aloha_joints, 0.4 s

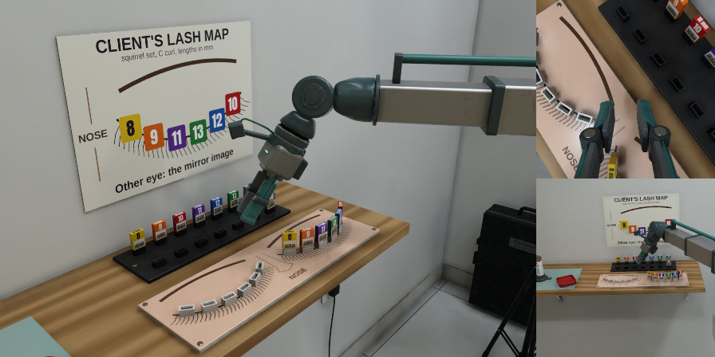R joints -32 90 164 149 14 -63 151, 773 503 88, 28 43 -86, 84 -55 0, 23. Torso joints 655. Camera 215 1049 461, 63 -68 -37, -73 -68 -1
[-0.552, 1.579, 0.164, 0.149, 0.248, -1.092, 2.644, 0.24, 0.655]

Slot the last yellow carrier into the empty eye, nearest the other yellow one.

[-0.536, 1.578, 0.227, 0.212, 0.404, -1.185, 2.307, 0.24, 0.655]
